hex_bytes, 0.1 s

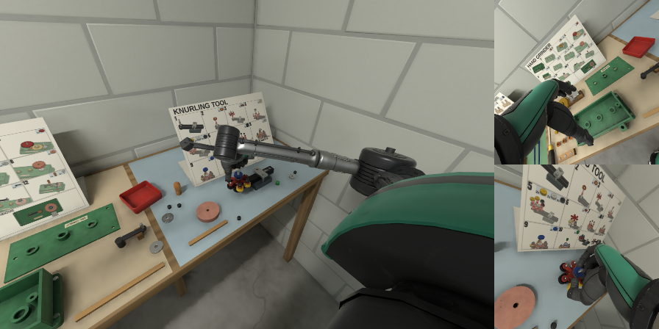R -37 400 472, 1 100 8, 11 -8 99, 14, tips 17 27 106, 17 68 108, 6 43 74, -10 40 66, -22 39 59. L -458 266 74, 0 100 0, 61 0 -79, 96, tips 15 12 123, 21 -106 124, 4 -106 125, -13 -107 122, -28 -104 102. Base. Head -38 34. Camera 1368, 3 61 79, 100 -4 0

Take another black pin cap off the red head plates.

7318648298047EC8CCDA4800800800800800800800800800800800800800800800800800800800800800000800800800800800800800800800800800800800800800800800800800800
